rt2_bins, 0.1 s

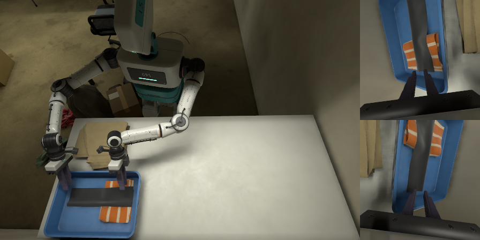R 730 -283 918, 60 13 -79, 77 17 62, 24. L 667 -2 924, 60 13 -79, -77 -17 -62, 24. Base. Camera 747 356 1869, -46 -15 -88, -22 97 -5

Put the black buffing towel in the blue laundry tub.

0 128 128 128 128 128 128 206 128 128 128 128 128 128 206 128 128 128
